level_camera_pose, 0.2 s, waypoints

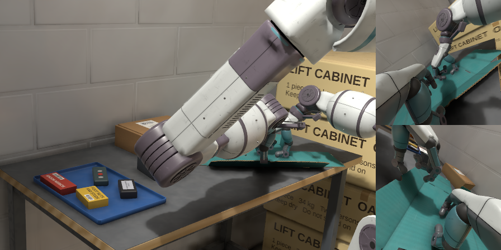R 333 570 1649, -5 100 0, -100 -5 3, 13, tips 24 35 132, 26 82 135, 9 54 93. L 275 515 1511, 0 97 26, -1 26 -97, 34, tips 23 -21 139, 23 -96 141, 9 -54 93. Base. Camera 571, 2 27 96, 100 -6 0
R583642662495600500400495503013t500500500i500500500m500500500 L569629628500597526499526403034t500500500i500500500m500500500 B500500500

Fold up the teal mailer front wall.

R583646662496600500400496502016t500499501i499505504 L568626632500595533499533405017t498492497m500501500
